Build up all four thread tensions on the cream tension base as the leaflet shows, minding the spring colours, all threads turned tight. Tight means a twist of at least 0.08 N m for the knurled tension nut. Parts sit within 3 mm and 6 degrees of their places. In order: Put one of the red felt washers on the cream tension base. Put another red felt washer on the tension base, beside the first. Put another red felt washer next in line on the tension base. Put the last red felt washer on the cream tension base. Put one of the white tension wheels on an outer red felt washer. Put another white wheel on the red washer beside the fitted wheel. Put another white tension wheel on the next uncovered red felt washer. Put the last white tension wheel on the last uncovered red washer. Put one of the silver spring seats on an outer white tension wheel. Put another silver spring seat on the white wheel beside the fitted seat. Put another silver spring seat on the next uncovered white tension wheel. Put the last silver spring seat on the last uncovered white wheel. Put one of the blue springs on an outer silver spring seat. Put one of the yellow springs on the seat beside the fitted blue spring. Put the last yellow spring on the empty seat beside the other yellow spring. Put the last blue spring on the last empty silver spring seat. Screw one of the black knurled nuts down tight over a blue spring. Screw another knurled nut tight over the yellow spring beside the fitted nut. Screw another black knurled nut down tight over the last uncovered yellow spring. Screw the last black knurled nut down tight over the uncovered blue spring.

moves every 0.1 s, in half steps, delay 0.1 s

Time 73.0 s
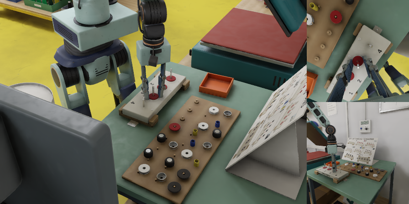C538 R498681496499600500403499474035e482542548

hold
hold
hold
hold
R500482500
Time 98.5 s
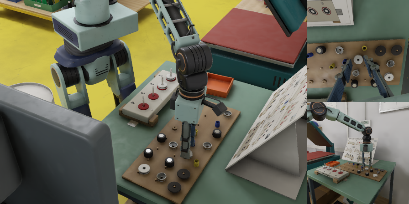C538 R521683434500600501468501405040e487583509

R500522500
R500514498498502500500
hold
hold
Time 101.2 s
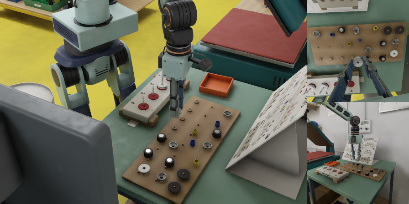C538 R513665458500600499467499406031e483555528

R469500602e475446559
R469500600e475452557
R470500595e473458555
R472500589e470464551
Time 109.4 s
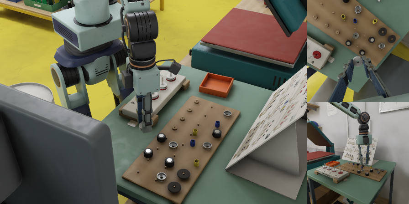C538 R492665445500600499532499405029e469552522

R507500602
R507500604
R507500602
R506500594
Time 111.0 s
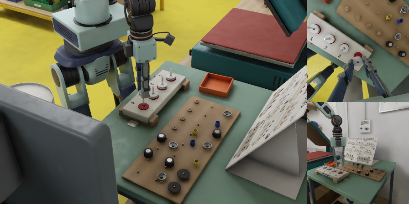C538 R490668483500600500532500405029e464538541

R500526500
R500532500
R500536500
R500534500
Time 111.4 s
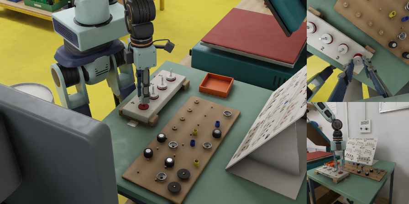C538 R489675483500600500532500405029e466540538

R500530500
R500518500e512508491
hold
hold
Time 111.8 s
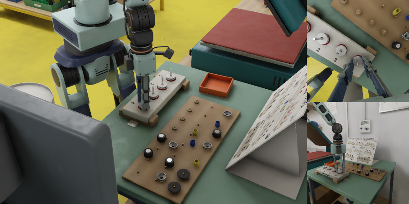C538 R489679483500600500532500405029e469542535

hold
R500500500
hold
hold
hold
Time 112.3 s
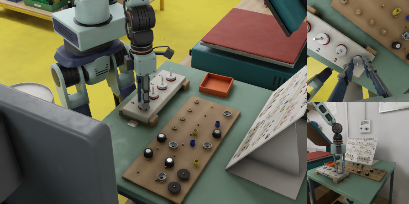C538 R489679483500600500532500405029e469542535

R500502498500500500511
hold
hold
hold
hold
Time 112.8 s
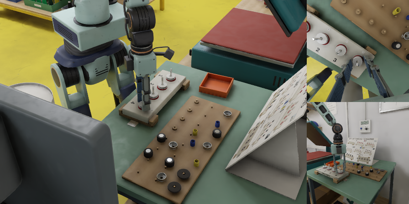C538 R489679483500600500532500405040e469542535

hold
R500480502
R502458502
R512446501
R528446497500500500494
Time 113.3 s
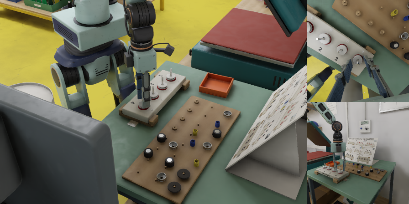C538 R490673483500600500532500405040e466539539

R558468493
R586490492
R604500491
R608500491
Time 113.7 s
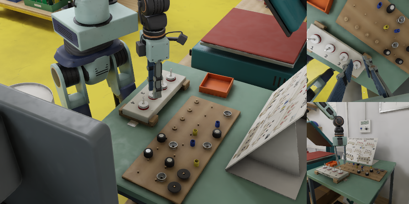C538 R501667482500600500532500405034e470540540

R610500491
R610502489
R612502489500500498500
R608502489
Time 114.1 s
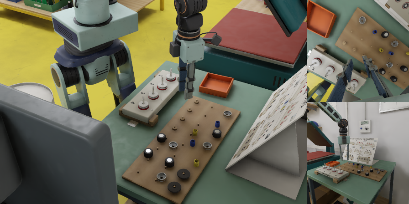C538 R525667481499600500532500405034e482547538

R608506489
R604512491
R584528492
R560542495
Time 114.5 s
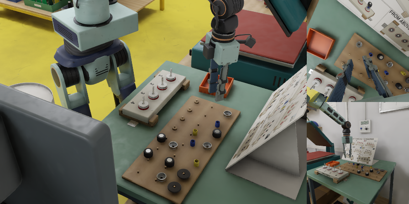C538 R551669479499600500532501405034e497562533

R532546497e530538493
R512542499
R502524500
R500508498
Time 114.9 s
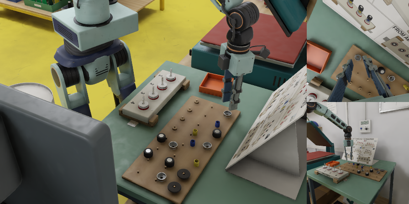C538 R558678479499600500532501405034e501568532

hold
hold
R498510500
R496522500
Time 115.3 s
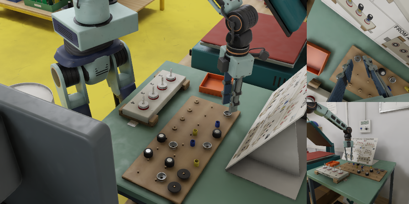C538 R558679479500600500532500405034e501568532

R496528500
R498524500
R500522500
R502520500
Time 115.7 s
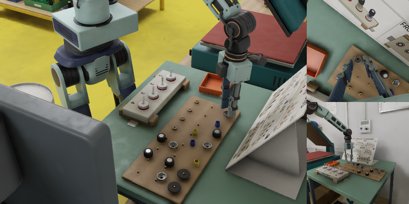C538 R557684479500600500532500405034e502571531

R500514500
hold
hold
R500498500500500500485
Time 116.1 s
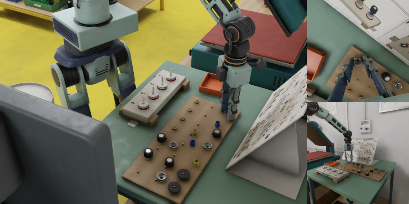C538 R557687479500600500532500405034e502572531

hold
hold
hold
hold
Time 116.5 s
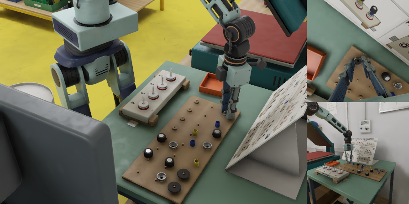C538 R557687479500600500532500405025e502572531

R500500500500500500493
hold
R500500500500500500504
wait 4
R500482500
R500460500
R500434502
R498416504
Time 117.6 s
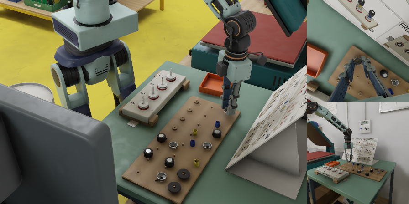C538 R557681479500600500532500405025e501570531

R483420519
R468436538
R451462556
R439484571
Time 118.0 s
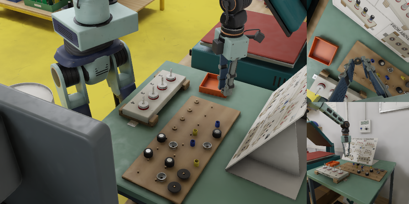C538 R550665486501600500532499405025e493554539

R435498575
R435500575
R435500577e460454550
R434500579
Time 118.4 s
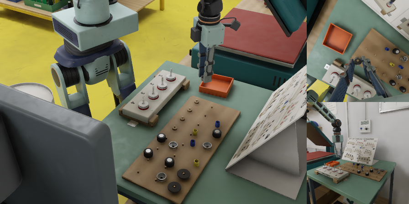C538 R535665502501600500532499405025e483542550

R433500577
R437500573
R443500567
R451500558
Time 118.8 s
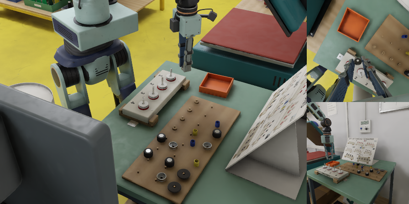C538 R523665516501600499532499405025e474536557

R466500540
R481500521
R494500508
hold
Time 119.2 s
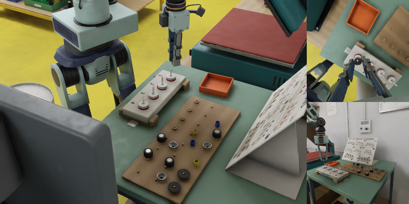C538 R516665524500600500532500405025e468532562

hold
hold
R490508496
R482514495
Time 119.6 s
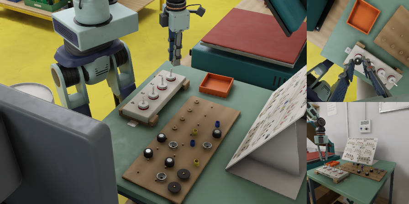C538 R515665524500600500532500405025e468532561

R484518497
R492518498
R498518500
R500518500
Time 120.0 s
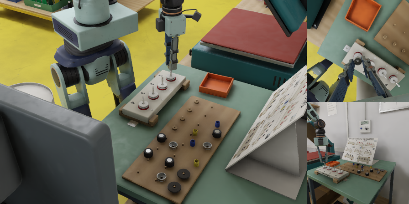C538 R513669523500600500532500405025e469533560

R500524500
R500530500
R500530500
R500526500
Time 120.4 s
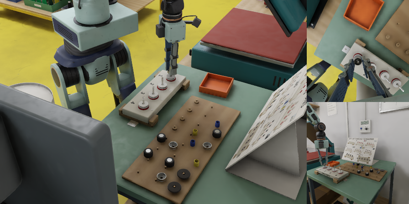C538 R513675523500600500532500405025e472534558

R498516500
hold
hold
R500500500500500500510
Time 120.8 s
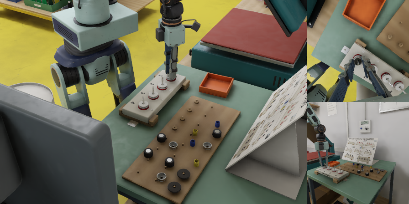C538 R513677523500600500532500405025e474536556

R500500500500500500509
hold
hold
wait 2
R500480500
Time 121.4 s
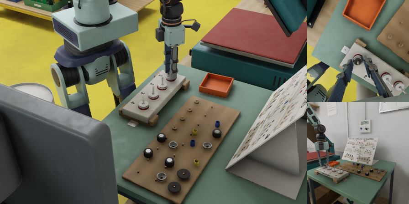C538 R513677523500600500532500405034e474536556

R502458496
R499452482500502500500
R498460460
R497478430500504502500
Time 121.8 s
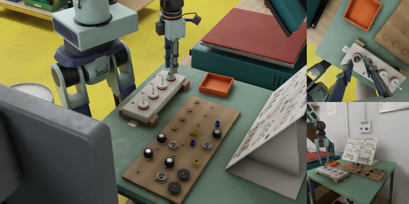C538 R513669520500600500532500405034e469533558

R496494406500506500500
R495502396500508500500
R495502396500508500500e526528451
R495500394500506500500e526530449
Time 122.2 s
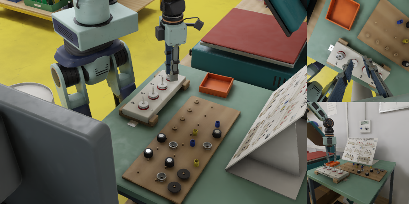C538 R513667500500600500527500404034e474538548

R497500394500506500500
R495500390498508500500
R495502394498508500500
R495502396498506500500
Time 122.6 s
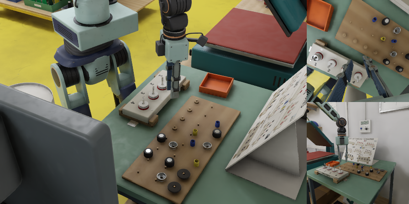C538 R512667476500600501522501402034e478546535

R495502396498506498500
R495506394498508498500
R496514402498508500500
R498528422498506500500
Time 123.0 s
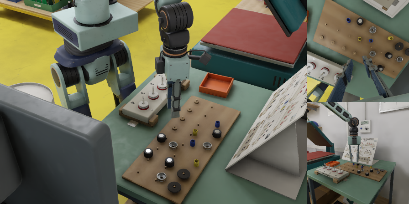C538 R512668456500600501517501402034e479555525

R500540448498506500500
R499546472
R499542488498504498500
R502524498
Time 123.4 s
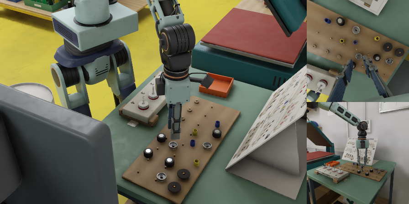C538 R512676443499600501513501401034e481567515

hold
R500500502498500500500
hold
hold
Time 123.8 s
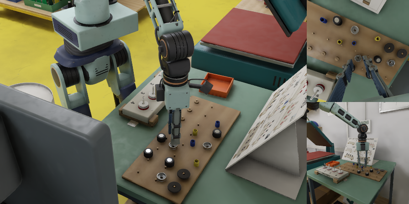C538 R512679443500600500512500401034e482568514

R500510500
R498520500
R498526500
R498526500
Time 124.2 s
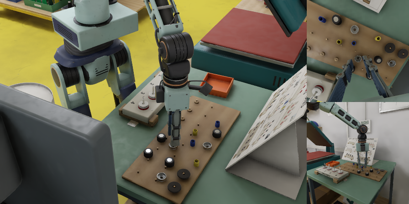C538 R512682443500600500512500401034e482569513

R500526500
R500522500
R500512500
hold
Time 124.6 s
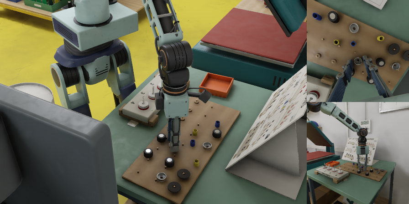C538 R512686443500600500512500401034e482571512

hold
R500500500500500500485
hold
hold
hold
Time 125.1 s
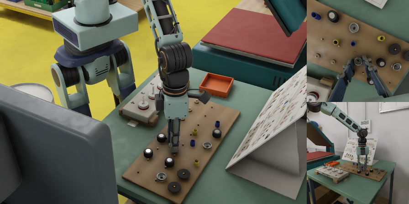C538 R512687443500600500512500401025e482572512

hold
hold
R500500500500500500493
R500500500500500500504
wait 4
R500480500
R500456500
R500426502e497466522
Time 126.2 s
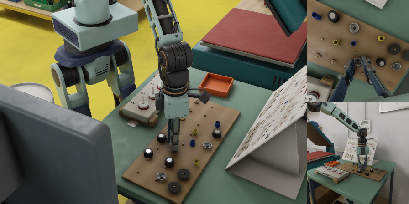C538 R512684443500600500512500401025e482569513

R500410508
R502418534
R497442562
R498472584
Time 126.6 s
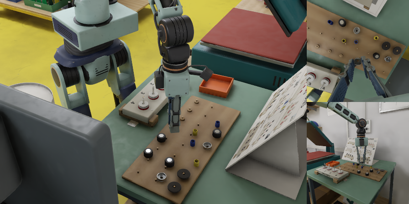C538 R512668446501600500512500401025e480560519

R499490600
R497498606
R497500608
R497500608
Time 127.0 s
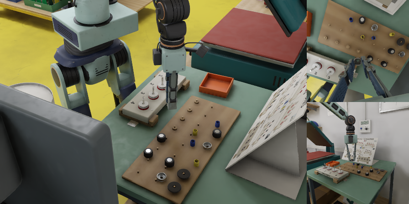C538 R510665467500600499512499401025e477547533

R497500606
R497500608
R499500606
R498500596
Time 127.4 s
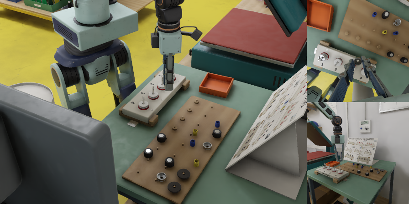C538 R509665491500600499512499401025e472538547

R498500582
R498500554
R499500528
R500500510
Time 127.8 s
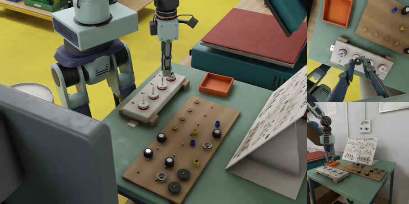C538 R508665509500600499512499401025e468533556

hold
hold
hold
R490508500
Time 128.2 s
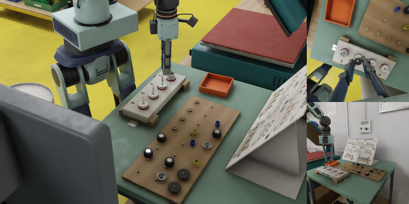C538 R508665510500600500512500401025e468533557

R482516499
R486518499
R494518500
R498518500
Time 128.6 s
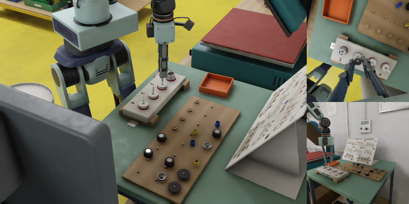C538 R505668510500600500512500401025e468533555

R500518498
R500524500
R500530500
R500530500e522512491
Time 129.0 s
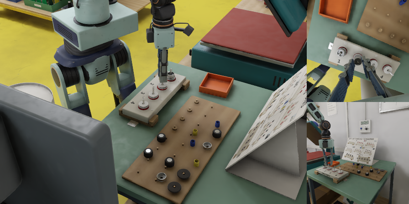C538 R505673510500600500512500401025e470535553

R500526500
R498516500
hold
hold
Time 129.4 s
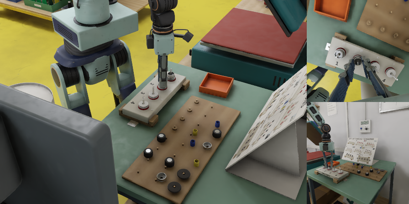C538 R505677510500600500512500401025e474537551

R500502500500500500510
R500500500500500500509
hold
hold
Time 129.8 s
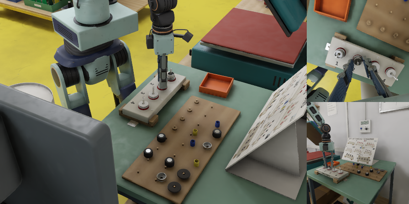C538 R505677510500600500512500401034e474537551

hold
hold
R502480500
R502462498
R505454488
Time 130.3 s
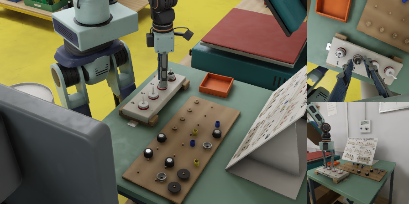C538 R505674509500600500512500401034e473536552

R513458471
R523474443
R534492420
R538502410
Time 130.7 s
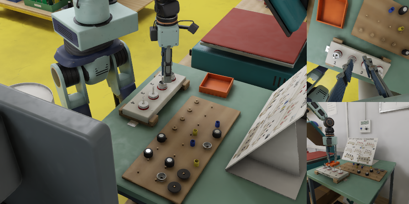C538 R510667498500600500512500401034e473537550

R540502408
R540500406
R540500408
R540500408
